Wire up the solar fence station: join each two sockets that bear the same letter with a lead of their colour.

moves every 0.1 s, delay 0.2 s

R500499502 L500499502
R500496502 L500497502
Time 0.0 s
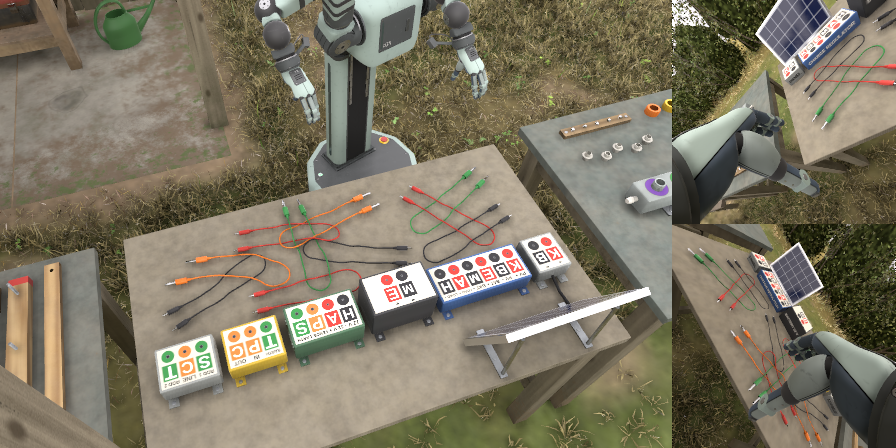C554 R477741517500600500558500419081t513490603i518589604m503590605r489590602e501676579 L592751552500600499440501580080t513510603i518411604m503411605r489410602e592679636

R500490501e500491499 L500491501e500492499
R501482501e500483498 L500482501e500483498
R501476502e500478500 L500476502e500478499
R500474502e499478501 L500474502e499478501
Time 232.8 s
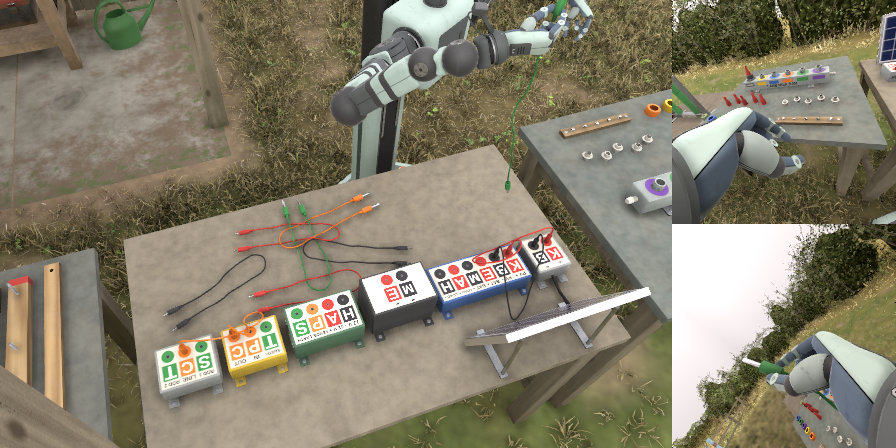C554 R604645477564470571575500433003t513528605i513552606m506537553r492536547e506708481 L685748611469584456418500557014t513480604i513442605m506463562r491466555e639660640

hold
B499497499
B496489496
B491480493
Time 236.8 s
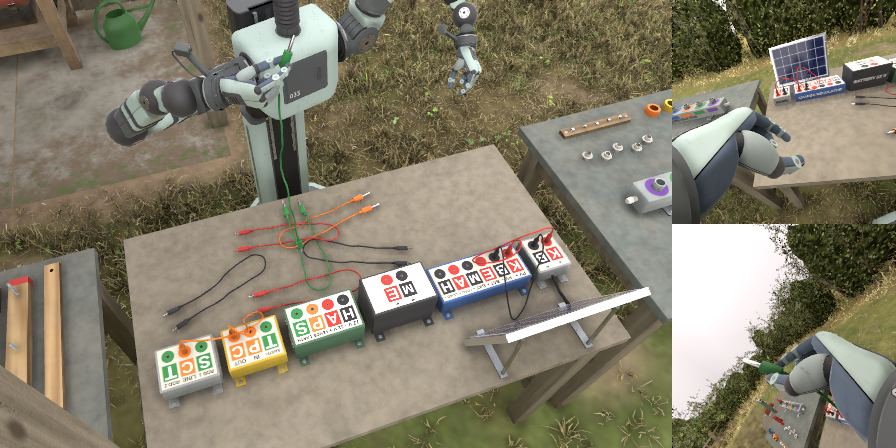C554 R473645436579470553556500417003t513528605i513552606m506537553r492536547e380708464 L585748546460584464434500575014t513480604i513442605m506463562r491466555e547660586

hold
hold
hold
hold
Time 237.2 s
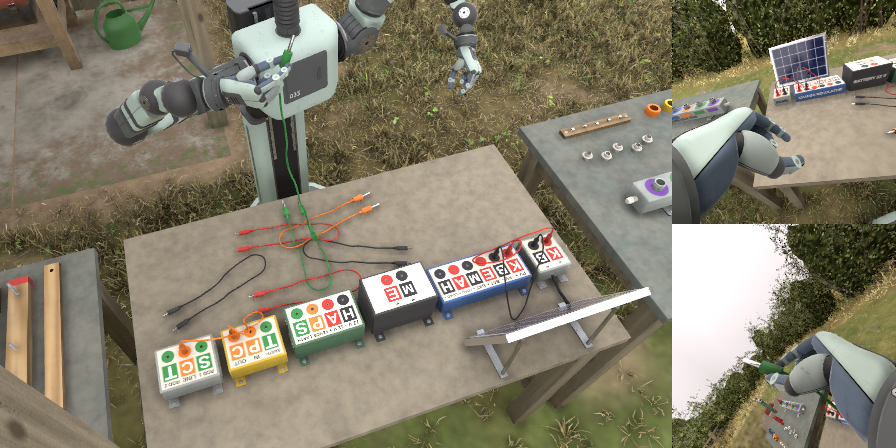C554 R473645436579470553556500417003t513528605i513552606m506537553r492536547e380708464 L585748546460584464434500575014t513480604i513442605m506463562r491466555e547660586

hold
hold
hold
hold
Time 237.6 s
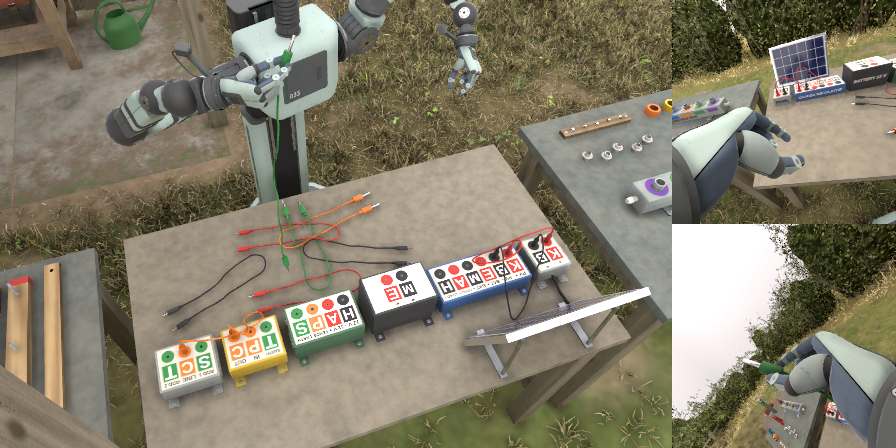C554 R473645436579470553556500417003t513528605i513552606m506537553r492536547e380708464 L585748546460584464434500575014t513480604i513442605m506463562r491466555e547660586

hold
hold
hold
hold
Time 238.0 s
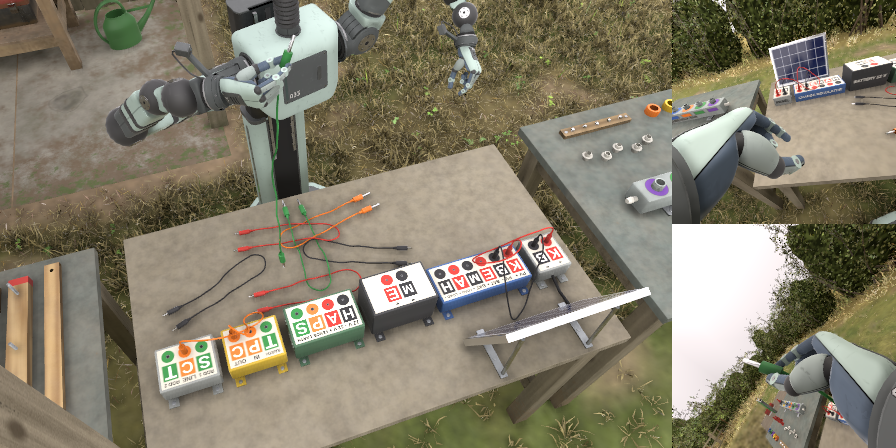C554 R473645436579470553556500417003t513528605i513552606m506537553r492536547e380708464 L585748546460584464434500575014t513480604i513442605m506463562r491466555e547660586

hold
hold
hold
hold
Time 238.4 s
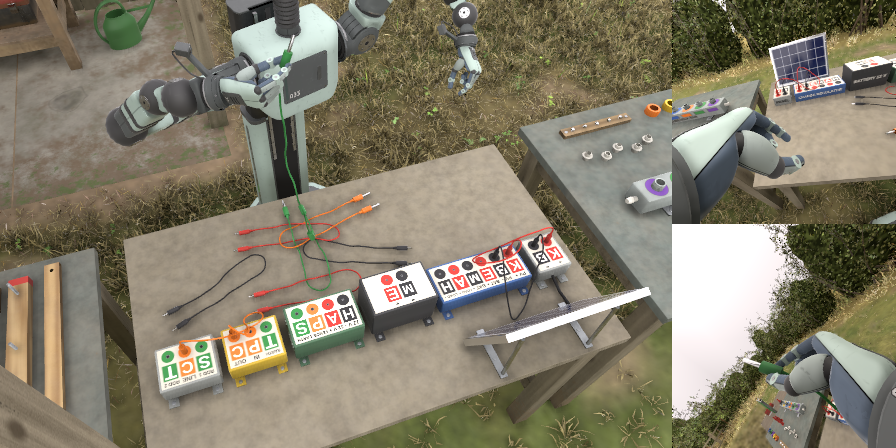C554 R473645436579470553556500417003t513528605i513552606m506537553r492536547e380708464 L585748546460584464434500575014t513480604i513442605m506463562r491466555e547660586

hold
hold
hold
hold
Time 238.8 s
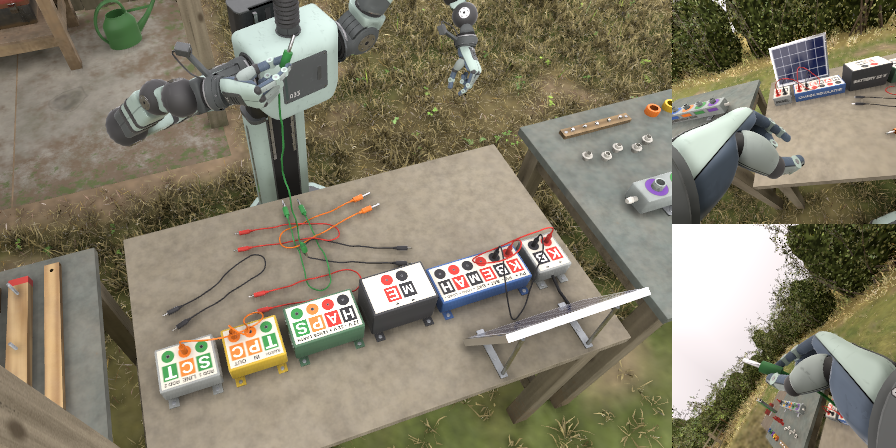C554 R473645436579470553556500417003t513528605i513552606m506537553r492536547e380708464 L585748546460584464434500575014t513480604i513442605m506463562r491466555e547660586

hold
hold
hold
hold
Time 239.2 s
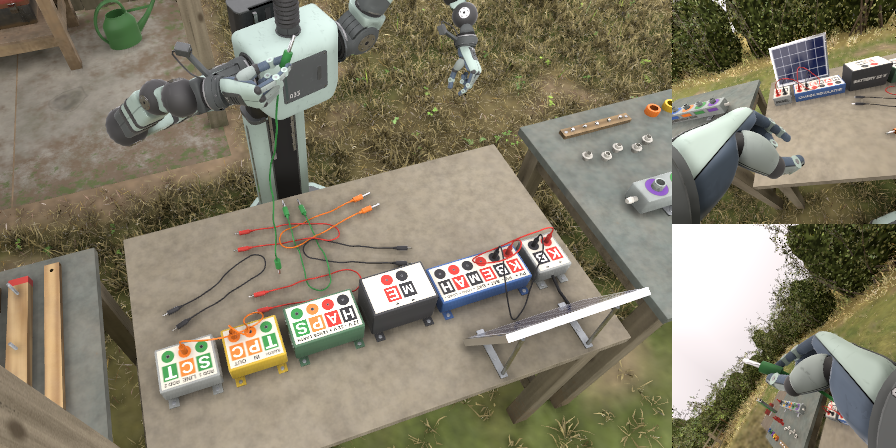C554 R473645436579470553556500417003t513528605i513552606m506537553r492536547e380708464 L585748546460584464434500575014t513480604i513442605m506463562r491466555e547660586

hold
hold
hold
hold
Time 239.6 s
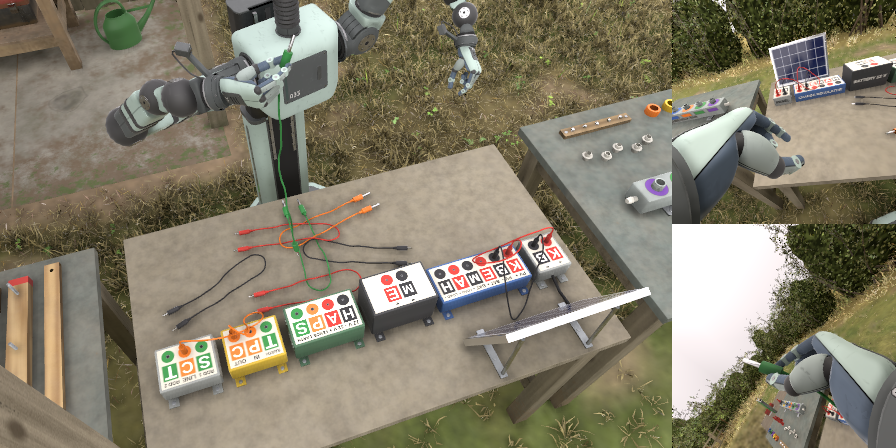C554 R473645436579470553556500417003t513528605i513552606m506537553r492536547e380708464 L585748546460584464434500575014t513480604i513442605m506463562r491466555e547660586

hold
hold
hold
hold
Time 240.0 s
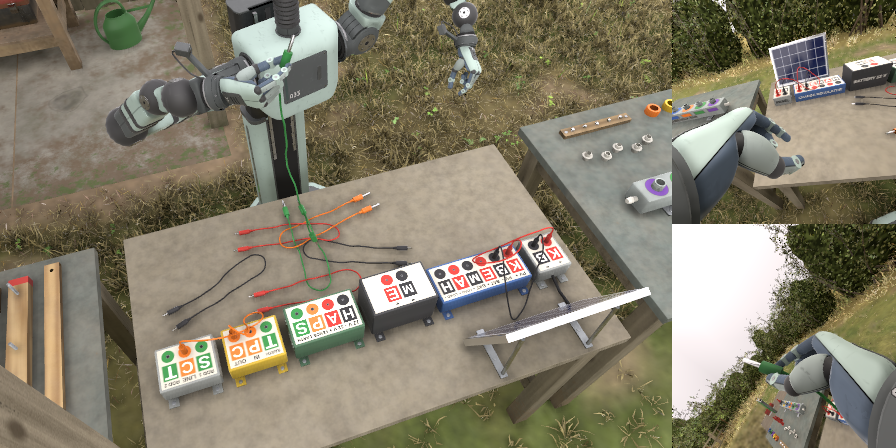C554 R473645436579470553556500417003t513528605i513552606m506537553r492536547e380708464 L585748546460584464434500575014t513480604i513442605m506463562r491466555e547660586

hold
hold
hold
hold
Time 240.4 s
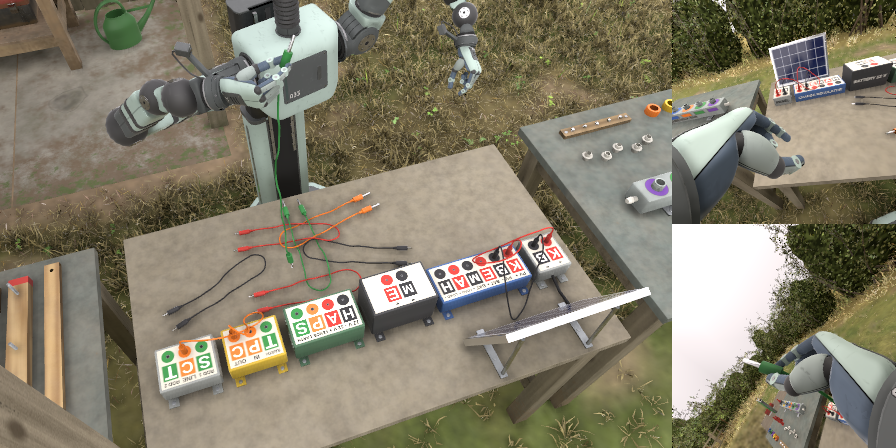C554 R473645436579470553556500417003t513528605i513552606m506537553r492536547e380708464 L585748546460584464434500575014t513480604i513442605m506463562r491466555e547660586

hold
hold
hold
hold
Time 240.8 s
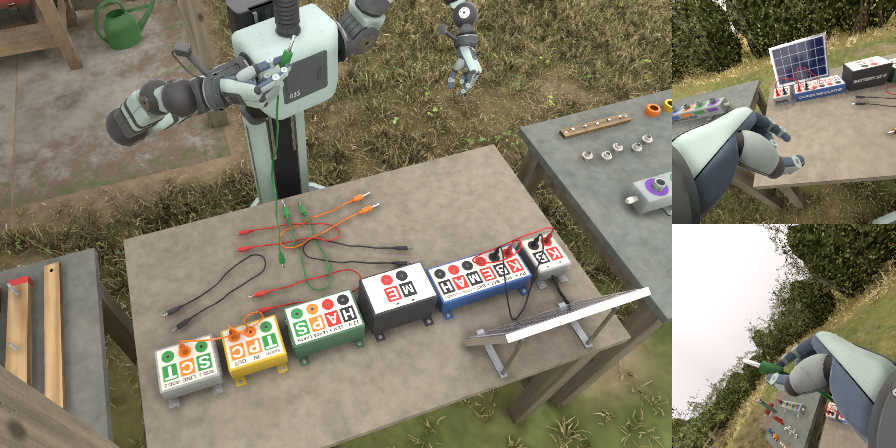C554 R473645436579470553556500417003t513528605i513552606m506537553r492536547e380708464 L585748546460584464434500575014t513480604i513442605m506463562r491466555e547660586

hold
hold
hold
hold
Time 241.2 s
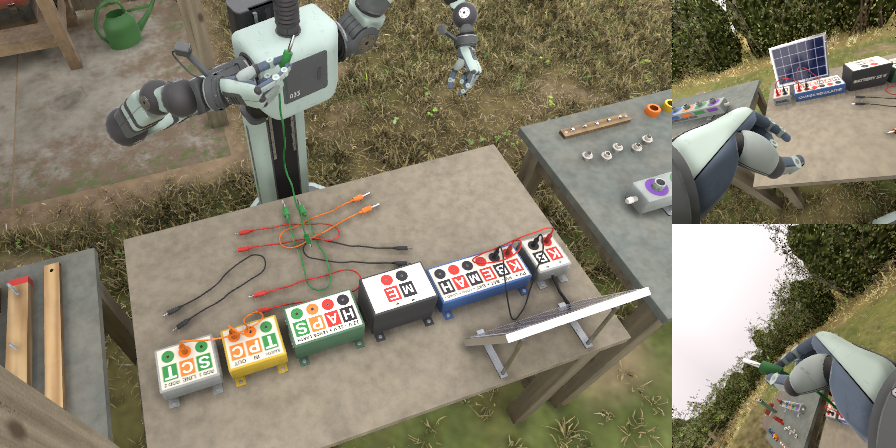C554 R473645436579470553556500417003t513528605i513552606m506537553r492536547e380708464 L585748546460584464434500575014t513480604i513442605m506463562r491466555e547660586

hold
hold
hold
hold
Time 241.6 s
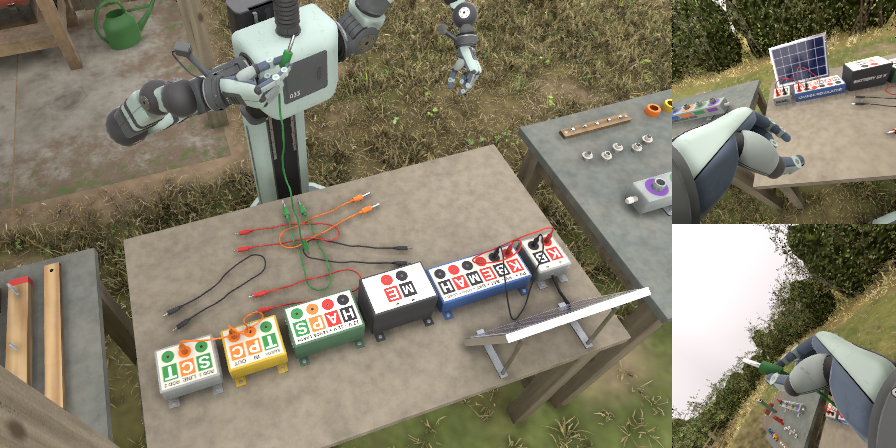C554 R473645436579470553556500417003t513528605i513552606m506537553r492536547e380708464 L585748546460584464434500575014t513480604i513442605m506463562r491466555e547660586

hold
hold
hold
hold
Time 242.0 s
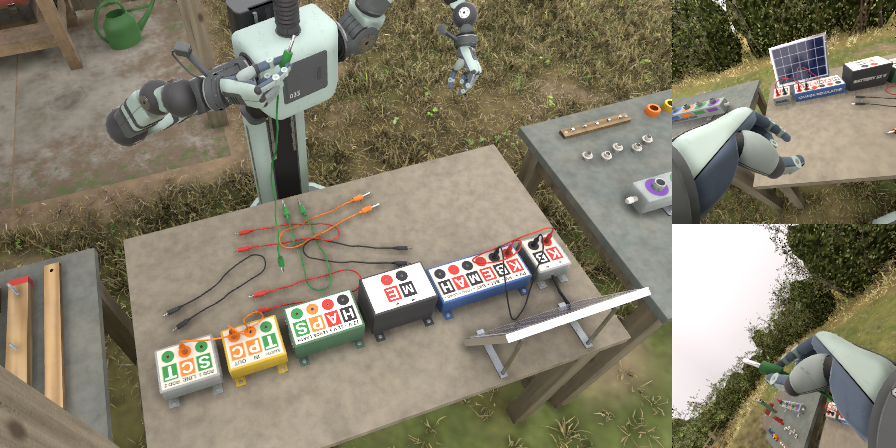C554 R473645436579470553556500417003t513528605i513552606m506537553r492536547e380708464 L585748546460584464434500575014t513480604i513442605m506463562r491466555e547660586

hold
hold
hold
hold
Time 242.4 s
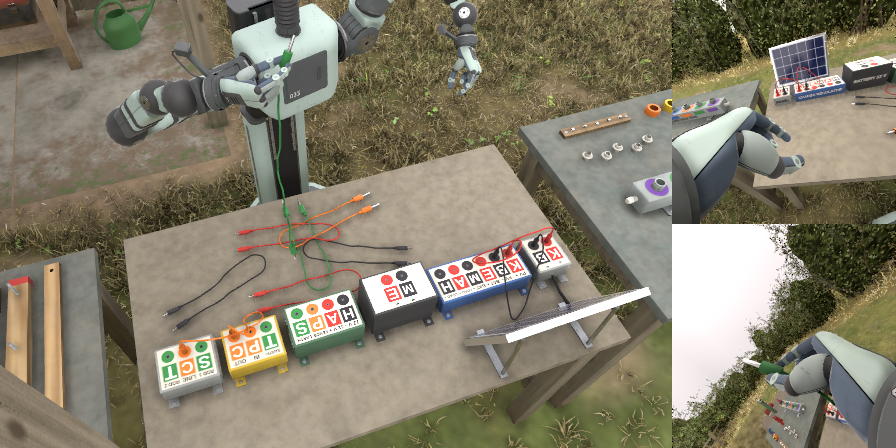C554 R473645436579470553556500417003t513528605i513552606m506537553r492536547e380708464 L585748546460584464434500575014t513480604i513442605m506463562r491466555e547660586

hold
hold
hold
Ri502485495
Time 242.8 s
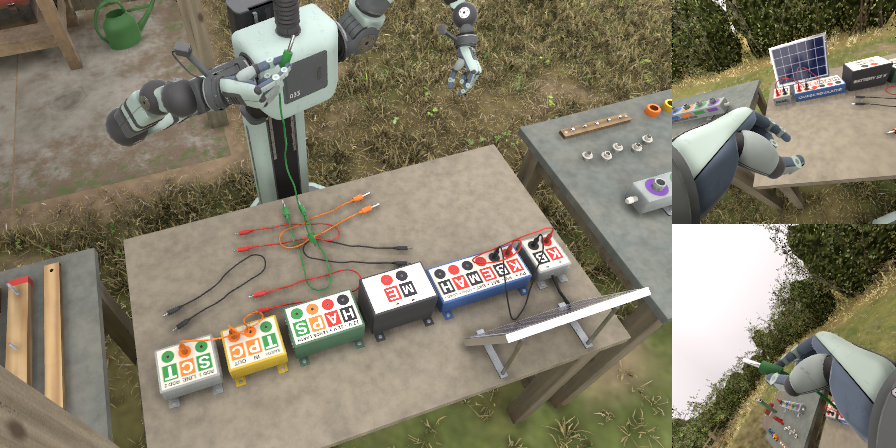C554 R473645436579470553556500417003t513528605i513552606m506537553r492536547e380708464 L585748546460584464434500575014t513480604i513442605m506463562r491466555e547660586

hold
hold
hold
hold
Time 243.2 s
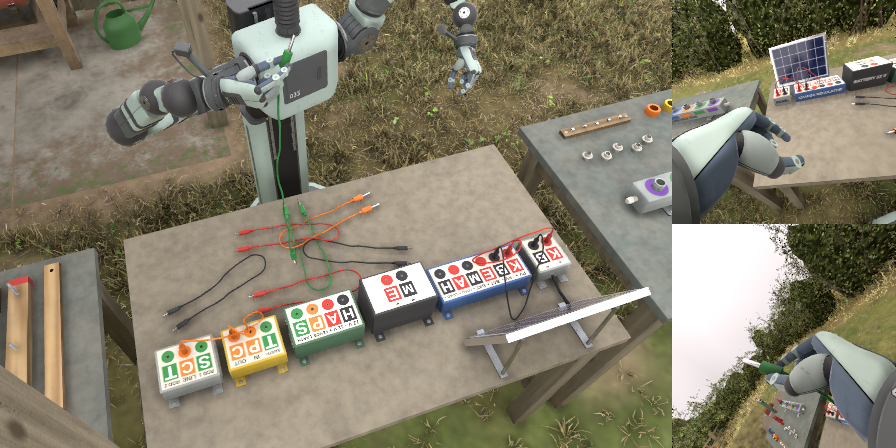C554 R473645436579470553556500417003t513528605i513551606m506537553r492536547e380708464 L585748546460584464434500575014t513480604i513442605m506463562r491466555e547660586

R489502504500498500500
R479508505499496501500
R478520505495494506500
R483532503491493511500
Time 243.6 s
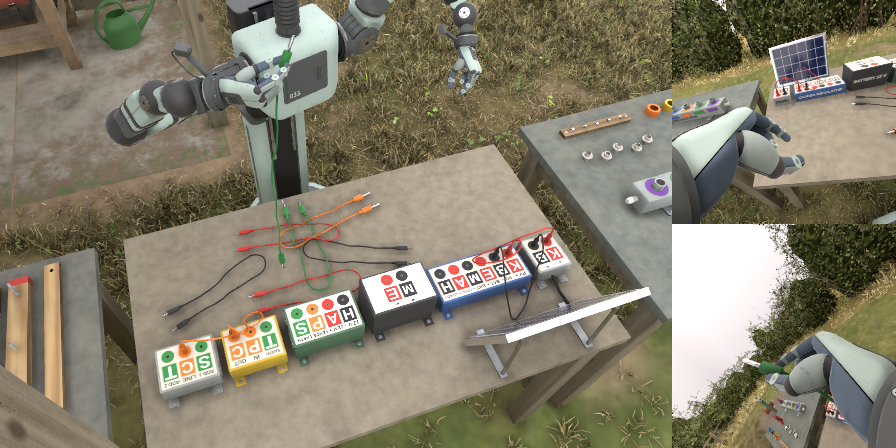C554 R471646437578471555558500418003t513528605i513551606m506537553r492536547e377710466 L585748546459584464434500575014t513480604i513442605m506463562r491466555e547660586

R490537502489493513500t502514495i503485494
R496538501488493513500t502517494i503482493
R499537500488493513500t502519493i504480492
R499536499488494513500t502522491i504478490
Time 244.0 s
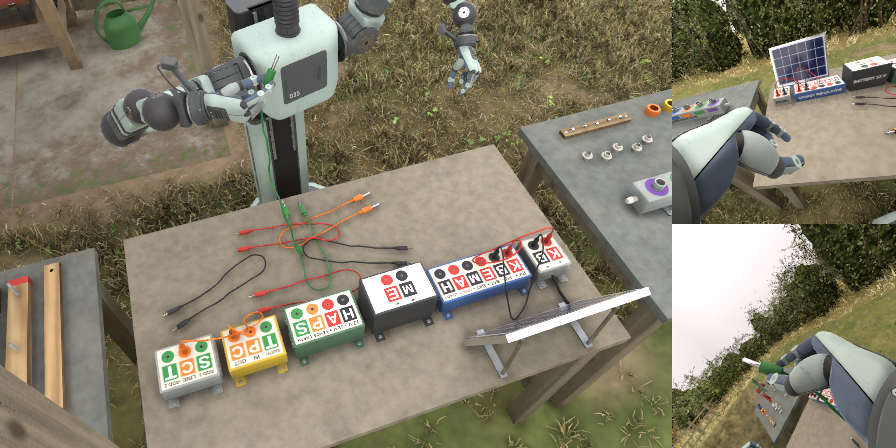C554 R464660438575490565565500424003t514528605i513551606m506537553r492536547e375712468 L585748546460584464434500575014t513480604i513442605m506463562r491466555e547660586

R498535497487494513500t502524490i504476489
R497533496486494512500t502522491i503478490
R496532494486494512500t503524490i503476489
R496531493486494512500t503522491i503478490
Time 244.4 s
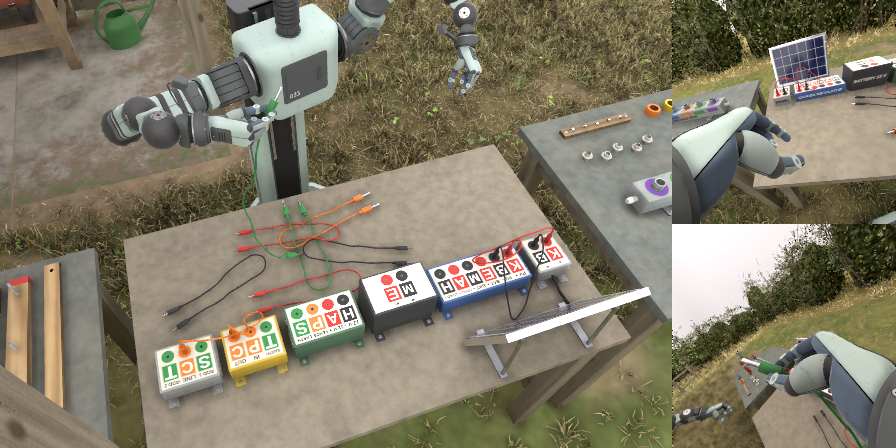C554 R464677437568516571572499431003t513529605i515551606m506537553r492536547e377709467 L585748546460584464434500575014t513480604i513442605m506463562r491466555e547660586

R495530493485494511500t503519493i503480492
R495530493485494511500t503522492i504478491
R494530492485494511500t502515495i503485495m500501499
R493529492484494511500t501513496i502487495
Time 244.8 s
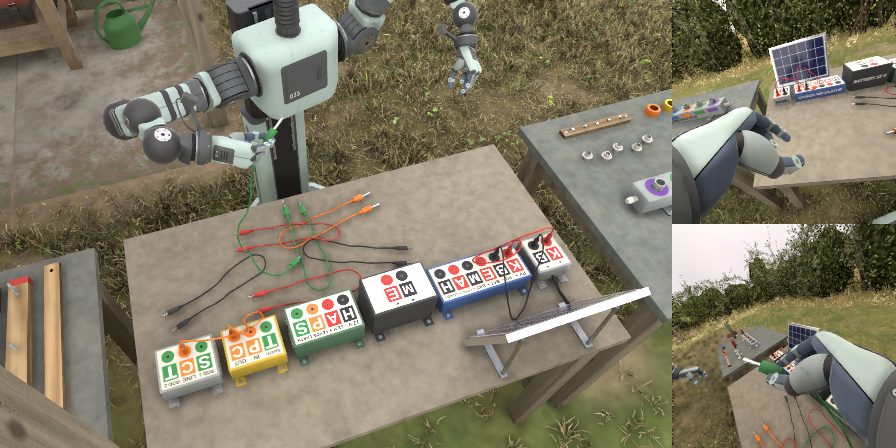C554 R462692433557542571578498437003t514528605i513551606m506537553r492536547e381702466 L585748546460584464434500575014t513480604i513442605m506463562r491466555e547660586

R493529492484494510500i502486495
R493529491484493510500
R493528490484494510500
R493527490484494509500e508494498
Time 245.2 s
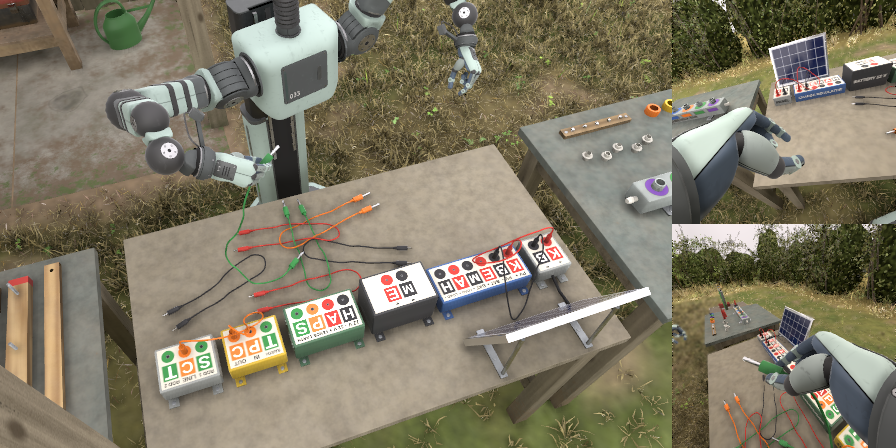C554 R459705429543565563583498445004t514528605i513551606m506538552r492536547e385695466 L585748546460584464434500575014t513480604i513442605m506463562r491466555e547660586

R492528490484494508500
R491528489484494508500
R490526489484494508500
R489525489484494508500
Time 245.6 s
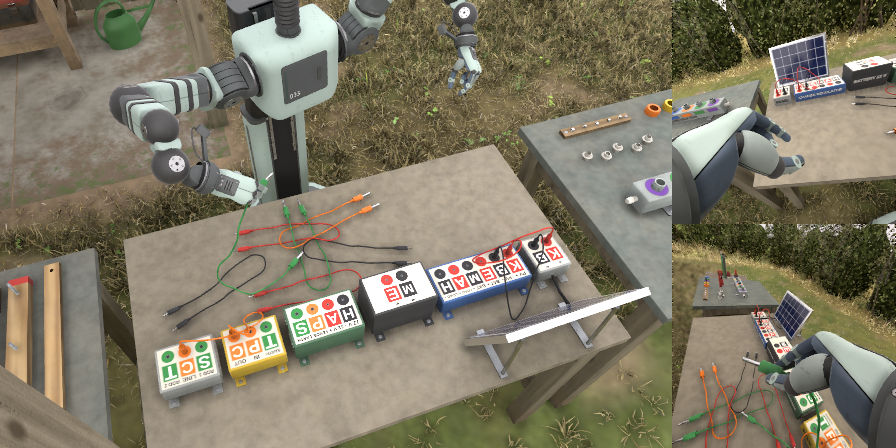C554 R455719424529583549588497453004t514528605i514551606m506538552r492536547e386694466 L585748546460584464434500575014t513480604i513442605m506463562r491466555e547660586

R488525487483494507500
R488524486483494506500
R487524486483495506500
R486523485483495506500
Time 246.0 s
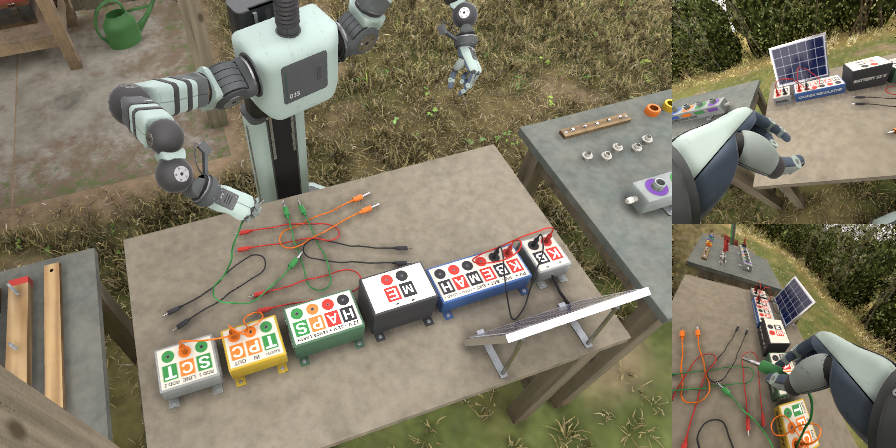C554 R450730417515595529592497462004t514528605i514551606m506538552r492536547e385695466 L585748546460584464434500575014t513480604i513442605m506463562r491466555e547660586

R485522484483494505500
R485522483482494505500
R484521482482495505500
R482520482482495504500
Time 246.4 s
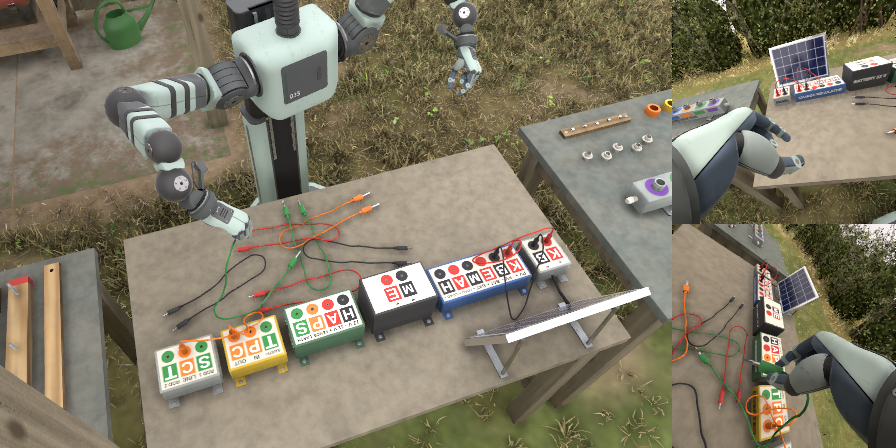C554 R444741409505600505595496470004t514528605i514551606m506538552r492536547e381699467 L585748546460584464434500575014t513480604i513442605m506463562r491466555e547660586

R481520481482494503500
R480519480483494503500
R480519479483495503500
R480520478482495503500
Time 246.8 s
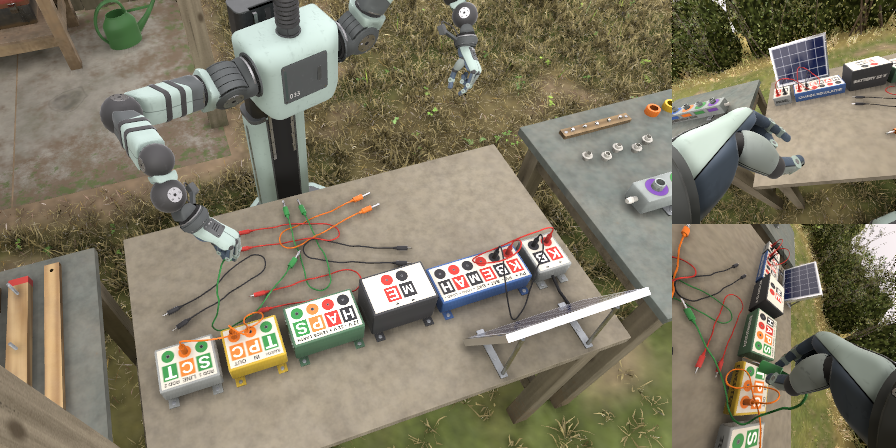C554 R436750400500598478598495479004t514528605i514551606m506538552r492536547e376706469 L585748546460584464434500575014t513480604i513442605m506463562r491466555e547660586

R479520477481495502500
R479521477482495502500
R479523476482495501500
R480526474482495501500
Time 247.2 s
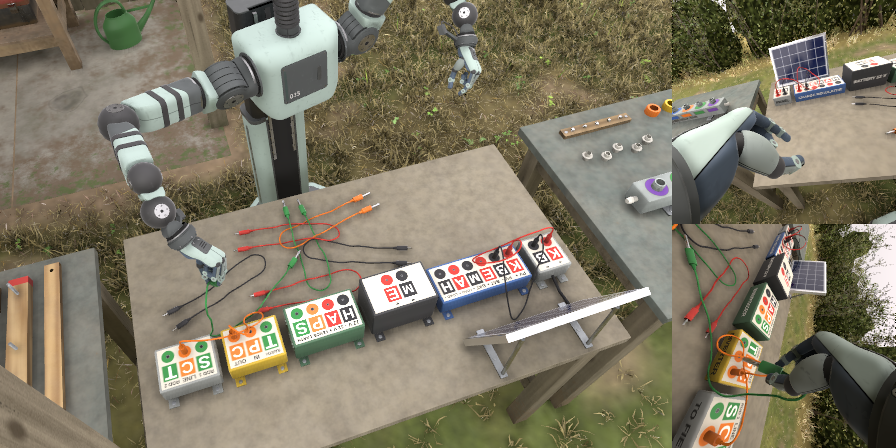C554 R427759388499588453599495488004t514528605i514551606m506538552r492536547e371715471 L585748546460584464434500575014t513480604i513442605m506463562r491466555e547660586

R483531472484495501500t501515495i502485495
R488534472488496500500t501517494i502483493
R494531477493498499500t501520493i503480492
R500525484t502522491i504478490
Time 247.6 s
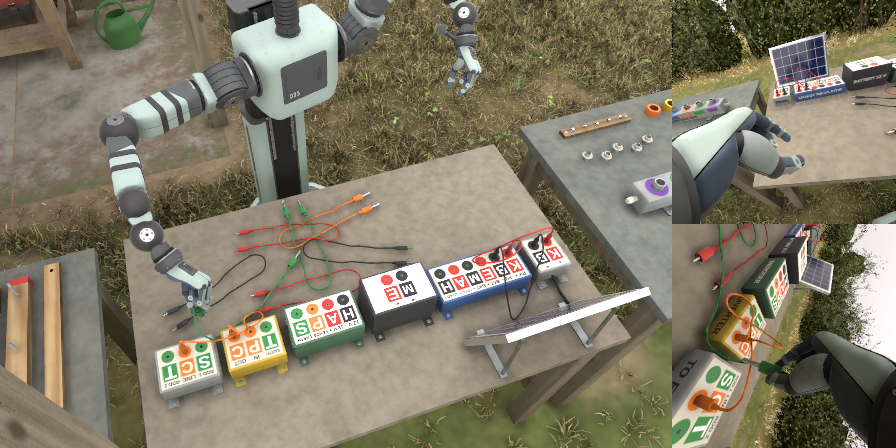C554 R419772376501575434600495496004t514528605i513551606m506538552r492536547e372719469 L585748546460584464434500575014t513480604i513442605m506463562r491466555e547660586

R502513492t502520492i504480492
R502504499500500500500t501513496i502487496
hold
R500498502i502486495
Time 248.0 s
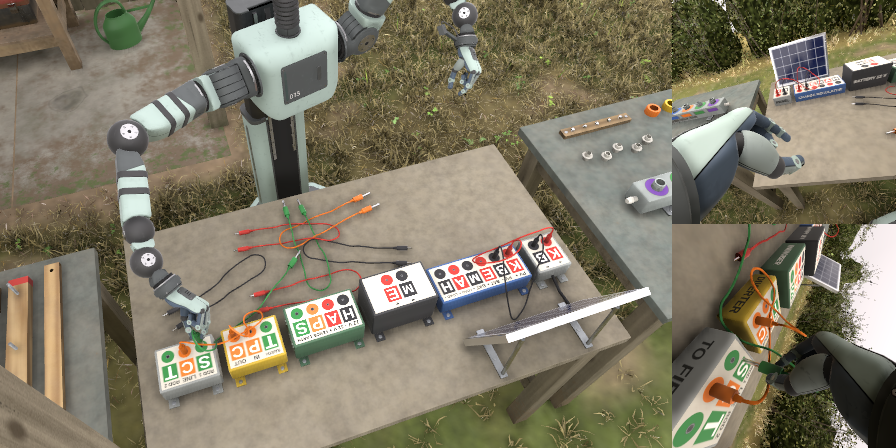C554 R418780369502572431600495497004t514528605i513551606m506538552r492536547e377719464 L585748546460584464434500575014t513480604i513442605m506463562r491466555e547660586

hold
R500499501
hold
R498502503499500502500
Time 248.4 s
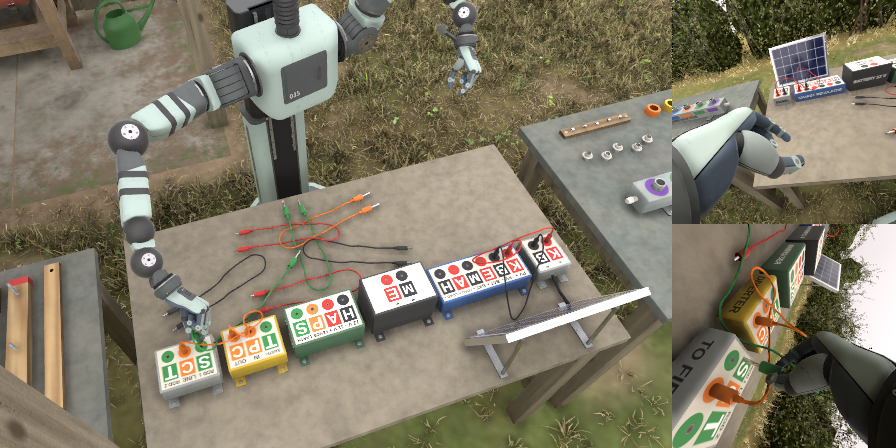C554 R418780369502572431600495497004t514528605i513551606m506538552r492536547e377719464 L585748546460584464434500575014t513480604i513442605m506463562r491466555e547660586

R496506504499500504500
R496505504499500504500
hold
R500499501
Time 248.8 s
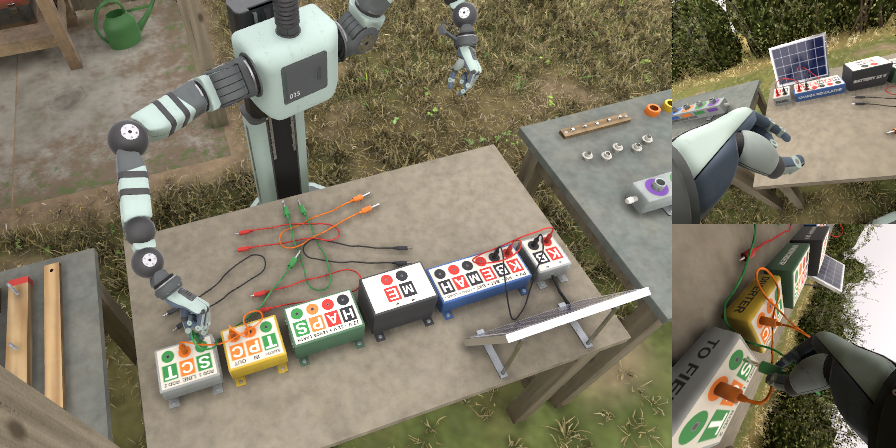C554 R416782370499572430600498497004t514528605i513551606m506538552r492536547e377719465 L585748546460584464434500575014t513480604i513442605m506463562r491466555e547660586

R500499501
hold
hold
hold
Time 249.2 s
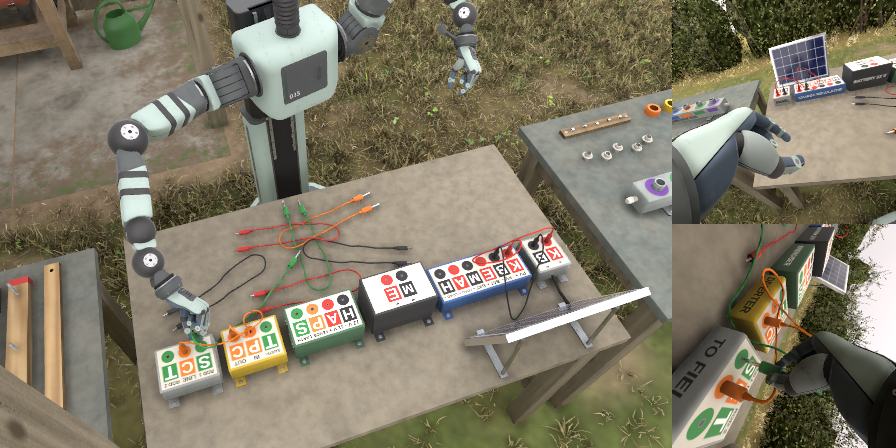C554 R416782370499571430600499497004t514528605i513551606m506538552r492536547e377719465 L585748546460584464434500575014t513480604i513442605m506463562r491466555e547660586

R500498501
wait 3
Rt500514495
R501500501
R501501501
R500504502
R500506502
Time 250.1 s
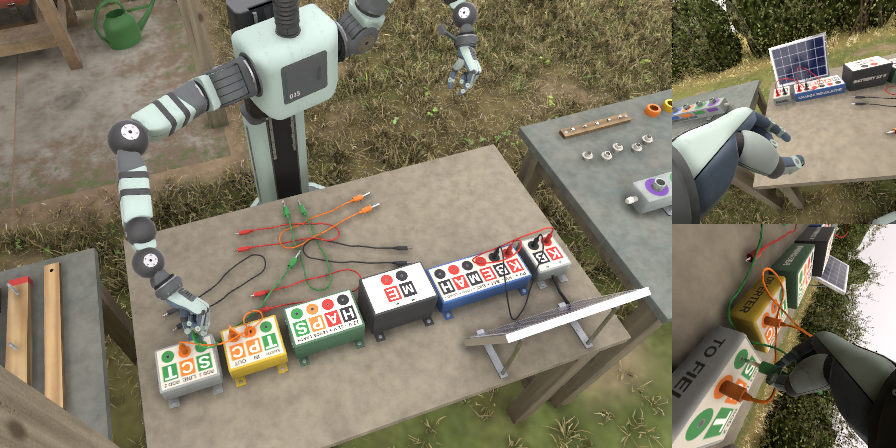C554 R416783370499571430600499497004t513528605i513551606m506538552r492536547e377719464 L585748546460584464434500575014t513480604i513442605m506463562r491466555e547660586

hold
hold
hold
R499501502500500498500
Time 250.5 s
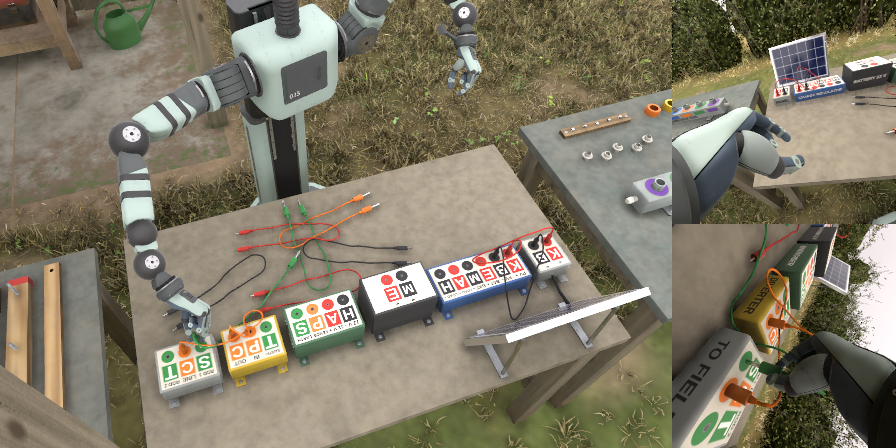C554 R416785370499571430600499497004t513528605i513551606m506538552r492536547e378719464 L585748546460584464434500575014t513480604i513442605m506463562r491466555e547660586

R498503503499500497500
R498503502499500497500
R499502502500500497500
R499501502500500497500
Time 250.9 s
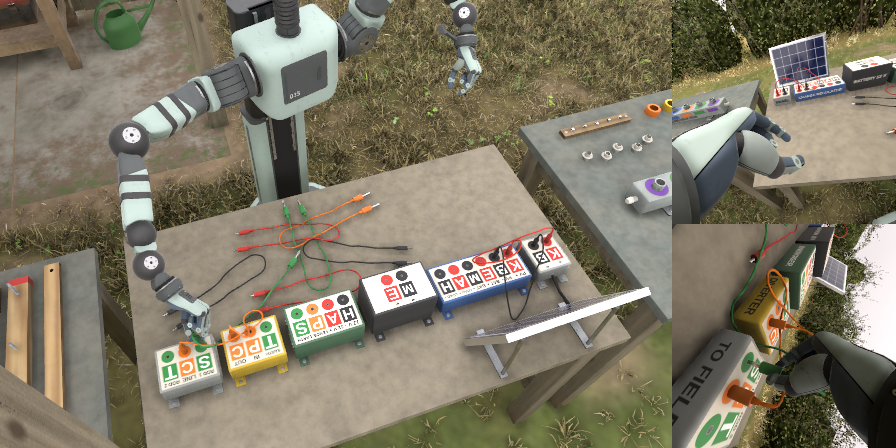C554 R416786370501571429600496497004t513528605i513551606m506538552r492536547e377720464 L585748546460584464434500575014t513480604i513442605m506463562r491466555e547660586

R499502502500500497500
R499502502500500497500
R499502501500500497500t502516495i503484494
R499504501500500498500t503518494i503481493
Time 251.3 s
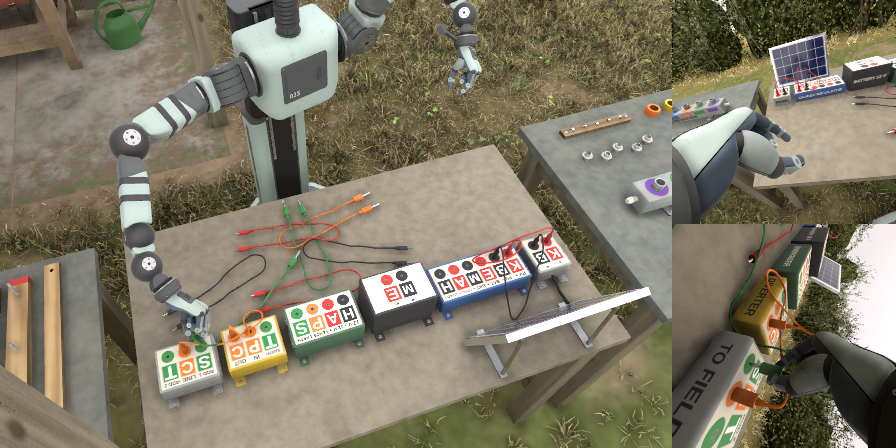C554 R416786370504570429600491497004t512528605i513551606m506538552r492536547e377722464 L585748546460584464434500575014t513480604i513442605m506463562r491466555e547660586

R500505502500500498500t504521492i504479491
R500505502t504523491i504477490
R499505502t505525489i505475488
R500505501t505526488i505474487
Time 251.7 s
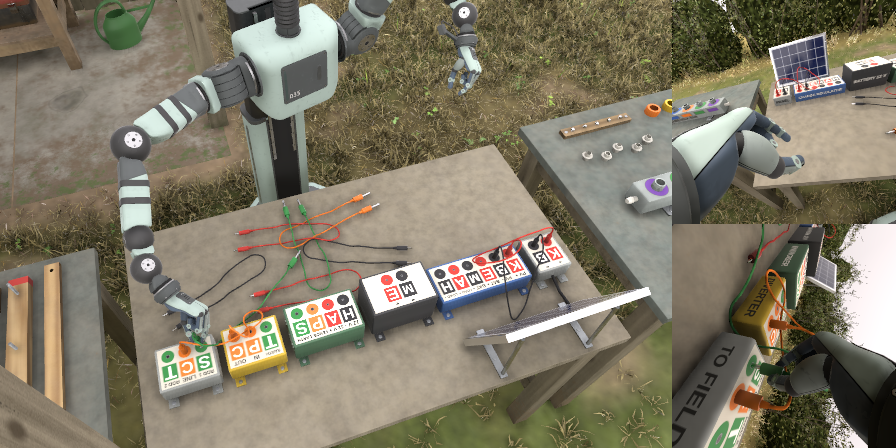C554 R416788370506570429599488497003t512529605i513551606m506538552r492536547e377723464 L585748546460584464434500575014t513480604i513442605m506463562r491466555e547660586

R499506502i504473487
R499502502
R499499502
hold
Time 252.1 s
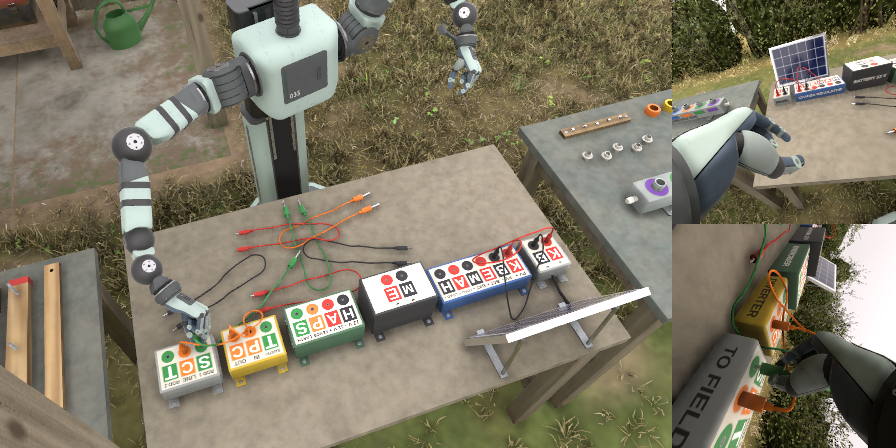C554 R416788370506570429599488497003t511529604i514551606m506538552r492536547e378723464 L585748546460584464434500575014t513480604i513442605m506463562r491466555e547660586

R499499502
hold
Rt506525489i504474487
Rt505520492i503479491
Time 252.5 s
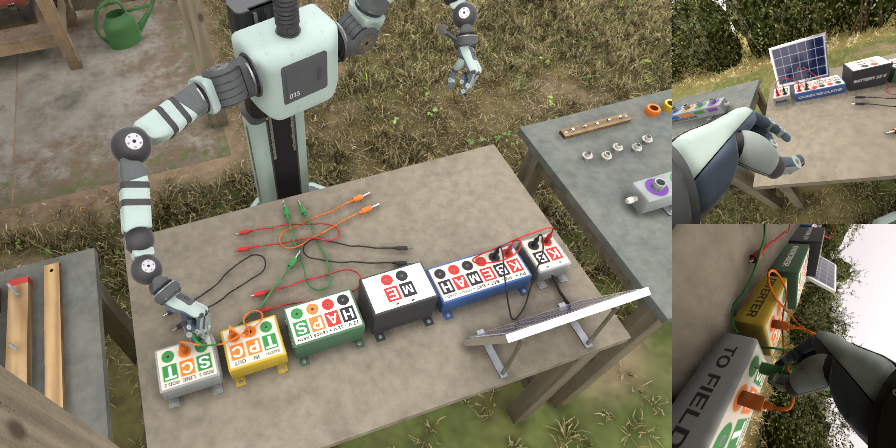C554 R416788370506570429599488497003t512529604i514551606m506538552r492536547e377723464 L585748546460584464434500575014t513480604i513442605m506463562r491466555e547660586

R500499501t502507498i501493498
R500499500t499500500i500501500
Rt500499500
R500499500500500501500
R501497500500500506500t500499500i500500499
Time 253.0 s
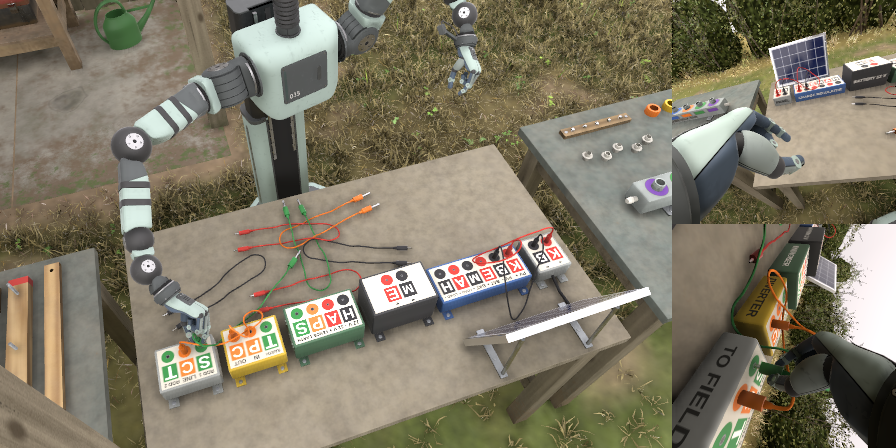C554 R416788370506570429599489497006t512528605i514554606m506538552r492536547e378723463 L585748546460584464434500575014t513480604i513442605m506463562r491466555e547660586

R501494500500500512500t500497500i500502500
R502491500500500515500t500494499i499505499m500499503r500499502
R502491500500500515500m500499505r500499504e505488497
R502492501500500515500t501497500i500501500r500499504e507488496
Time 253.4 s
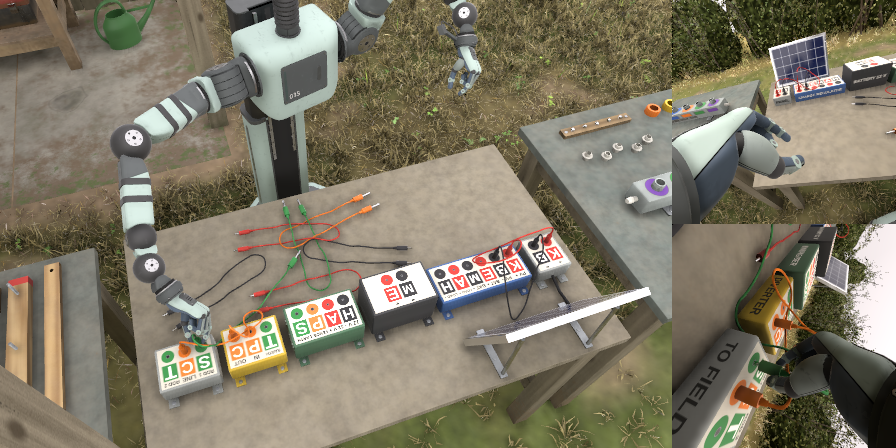C554 R416787369496571430600503497009t512525605i513556606m506538553r492536547e379719463 L585748546460584464434500575014t513480604i513442605m506463562r491466555e547660586

R501494501500500514500i500499500m500500505r500499505
R501495501500500509500m500500505r500499504
Rm500500502r500499504
Rm500500502
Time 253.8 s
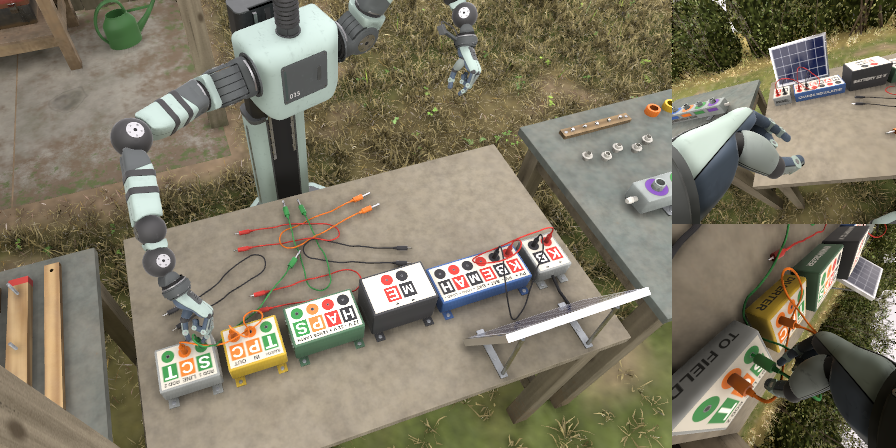C554 R416784369483569430598521497013t512522604i513557605m506537559r492534553e381714462 L585748546460584464434500575014t513480604i513442605m506463562r491466555e547660586

R500499501500500500500
Rt500502500i500499500m500499502
R501499500t500505500i500495500
Rt500505500
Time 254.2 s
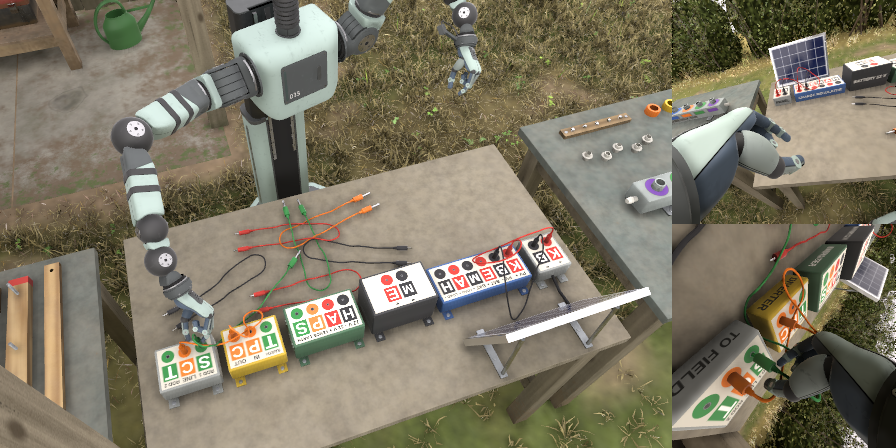C554 R416784369483569430598522497012t513522605i513557605m506537561r492534555e382714462 L585748546460584464434500575014t513480604i513442605m506463562r491466555e547660586

R501499500t500505500i500495500
Rt500505500i500495500
Rt500504500i500495500
Rt500505500i501495500
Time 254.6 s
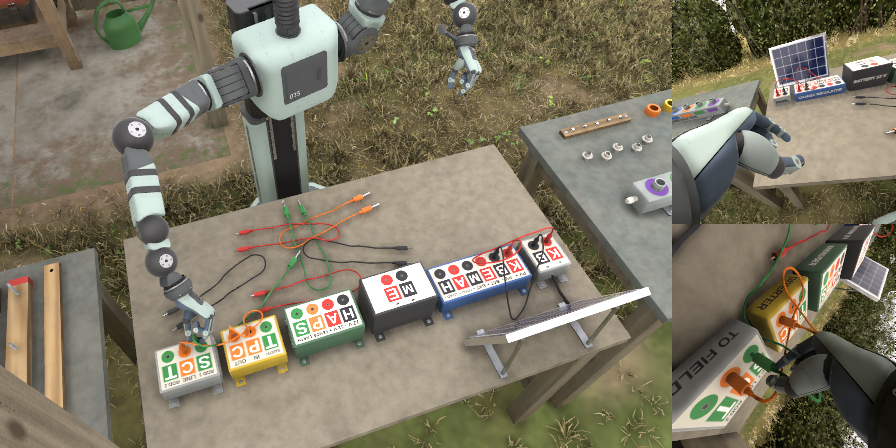C554 R417784369483569430598522497003t513528605i513551606m506536562r492534555e382714461 L585748546460584464434500575014t513480604i513442605m506463562r491466555e547660586

Rt500505500i501494500
Rt500505500i501494500
R499499502t500505498i501494498
R499500502t501513496i502486495m500500498r500500498
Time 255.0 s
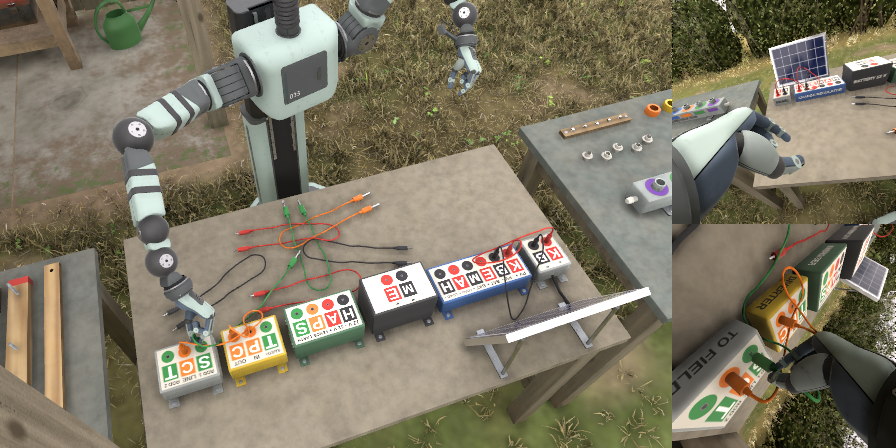C554 R417784369483569430598522497000t513532605i513547606m506536562r492534555e382714461 L585748546460584464434500575014t513480604i513442605m506463562r491466555e547660586

R499503503t501518493i503481492m500500497
R498507503r500500497
R497510504t502518493i504481492m500500497
R496513504m500500497r500500498
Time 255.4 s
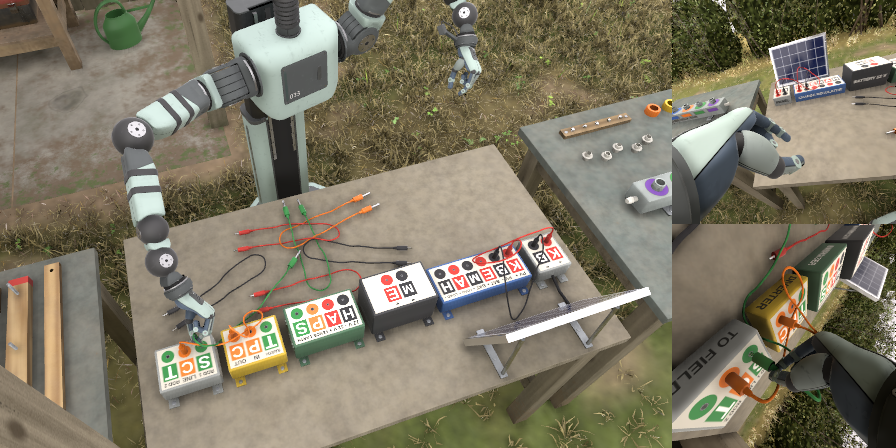C554 R417784369483568429598521497000t513534604i514544606m506536560r492534553e382714461 L585748546460584464434500575014t513480604i513442605m506463562r491466555e547660586

R495516504r500500498
R495518504m500500497r500500498
R494519504
R494518504m500500497r500500498
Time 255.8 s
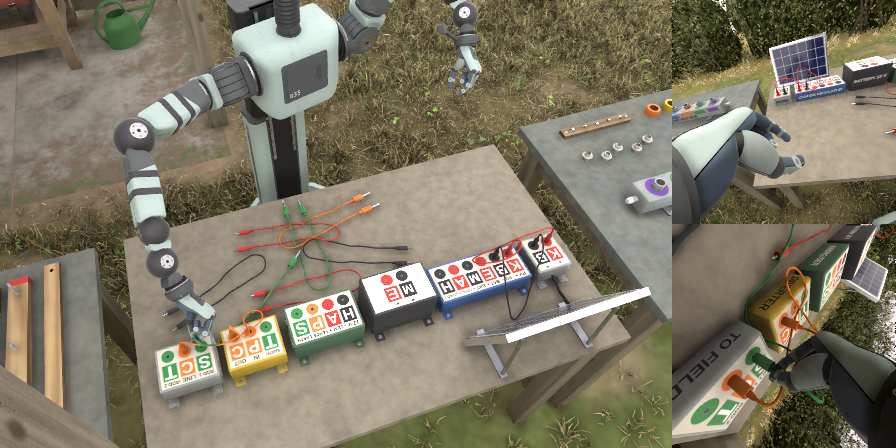C554 R417787369483568429598521497000t512534605i514544606m506536556r492534551e383715461 L585748546459584464434500575014t513480604i513442605m506463562r491466555e547660586

R493520505
R492523505
R491524505m500501499r500501498
R490522505
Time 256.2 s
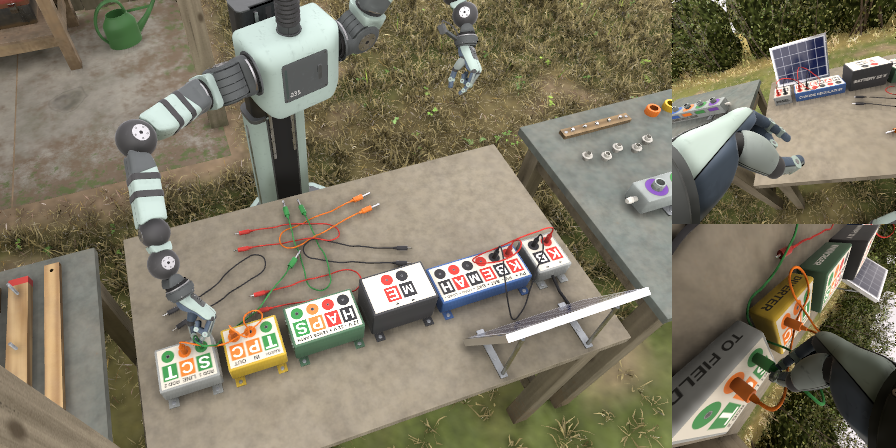C554 R417787368484567427598520497000t512533605i514543605m506536553r492534549e383716460 L586748547459584464434500575014t513480604i513442605m506463562r491466555e548660586

R491517505
R493511504
R496505504t503519492r500501499
R498499504
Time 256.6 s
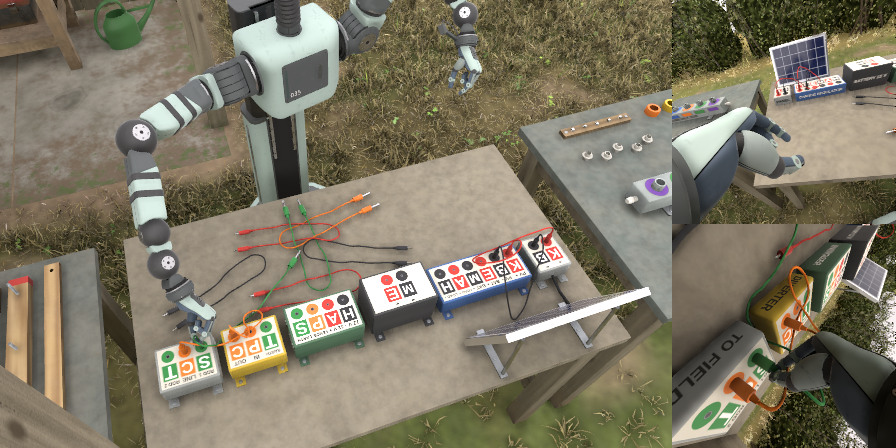C554 R417787368484568428598521497000t512533605i514543605m506537553r492535547e383716460 L586748546459584464434500575014t513480604i513442605m506463562r491466555e547660586

R498499504
R498499504
hold
hold
